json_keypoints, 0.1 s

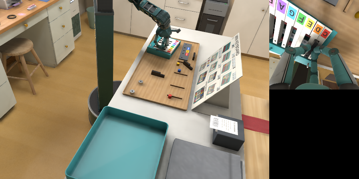R 240 -150 841, 1 4 -100, -59 -80 -4, 6, tips 0 -19 152, 6 4 148, -6 4 148. Base. Camera -197 -1381 1575, 17 74 -65, 98 -17 7
{"arm": {"points": [239.0, -155.0, 960.5, 247.4, -139.3, 841.1, 232.1, -160.0, 840.1], "thumb": [0.0, -19.0, 152.4], "index": [6.4, 3.7, 148.0], "middle": [-6.2, 3.6, 148.1]}, "base": [0.0, 0.0, 0.000]}

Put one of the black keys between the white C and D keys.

{"arm": {"points": [238.4, -154.4, 960.3, 245.0, -141.0, 840.9, 233.2, -157.0, 840.1], "thumb": [0.0, -5.0, 146.4], "index": [1.4, -2.3, 144.0], "middle": [-0.2, -2.4, 144.1]}, "base": [-0.2, 0.0, 0.000]}
